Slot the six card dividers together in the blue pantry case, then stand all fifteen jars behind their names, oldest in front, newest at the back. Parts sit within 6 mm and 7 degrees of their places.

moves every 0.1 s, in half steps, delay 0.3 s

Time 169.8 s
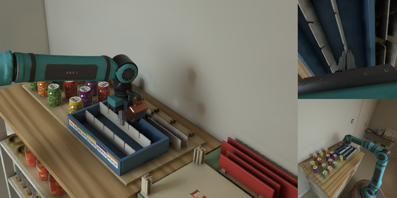C532 R477720558500600500579500562002

hold
hold
R498500499500500500518
hold
hold
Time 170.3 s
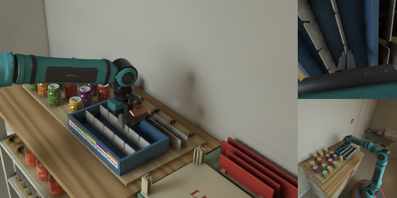C532 R477722558500600500579500562002

hold
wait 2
R498476499
R500452500
R511420499
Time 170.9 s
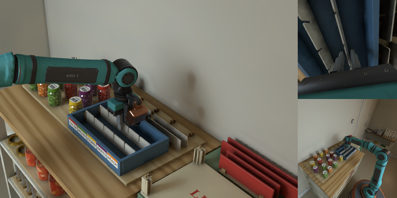C532 R477723558500600500579500562020

R530402498
R563412494
R594434490
R618464489
